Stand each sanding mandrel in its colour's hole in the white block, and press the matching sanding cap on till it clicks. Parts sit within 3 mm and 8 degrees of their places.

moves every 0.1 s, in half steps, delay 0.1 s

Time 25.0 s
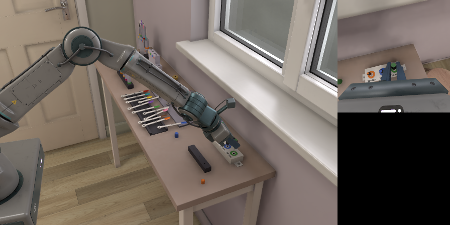C534 R554679466564575516524500403014e443586457

R500516500
R500516498
R500518500
R500520500
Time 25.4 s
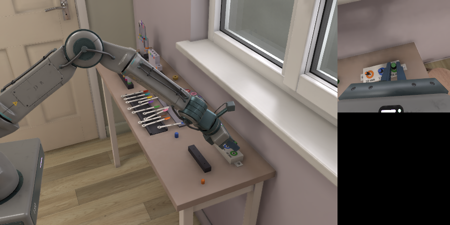C534 R554682466564575516524500403014e445587456

R500512500
hold
hold
R500502500500500500510
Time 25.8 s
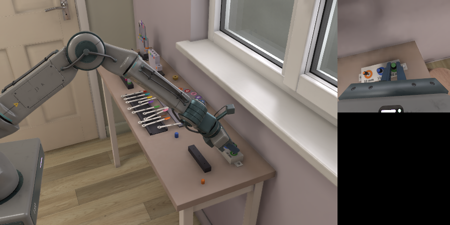C534 R554684466564575516524500403014e445588455

hold
R500500500
hold
R500488500
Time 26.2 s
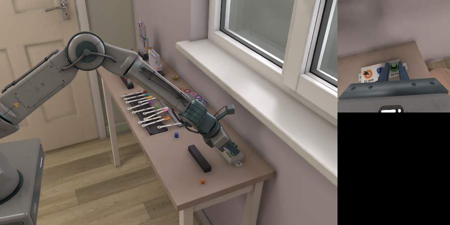C534 R554684466564575516524500403024e445588455

R500474500
R496452496
R486432488500502500500
R468436468500504500500
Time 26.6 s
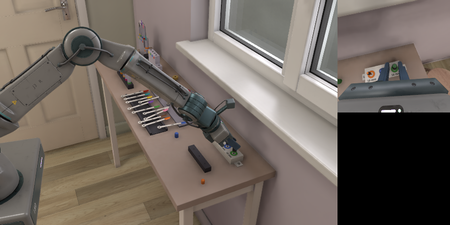C534 R553675465564575516524500403024e441583457

R445462447500506502500
R431486429500510502500
R425498427500510502500
R427504433500508502500e473448426
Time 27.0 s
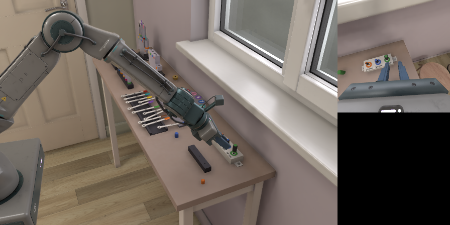C534 R539670452564576512518500402024e434569445

R437512439500508502500e474470474
R445522449498506502500
R456534463498504502500
R468544468500504500500
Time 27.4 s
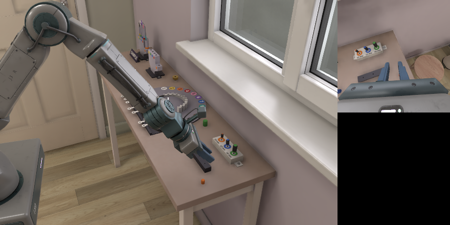C534 R528674441564576509514500401024e430566446

R482550478500504500500
R490546490
R496538494
R498530496
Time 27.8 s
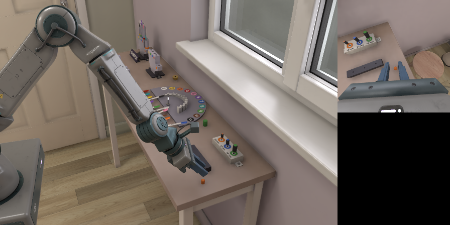C534 R525683438564576508512500401024e433572453

R500518500
R500508502
hold
hold
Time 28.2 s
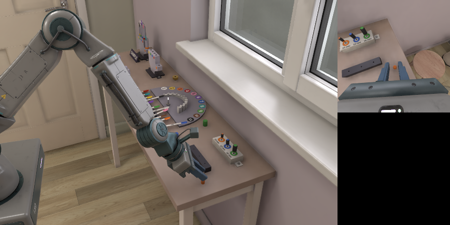C534 R525686438564576508512500401024e434574455

R500500500
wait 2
R504512498
R506524496
R506528496
R502524498
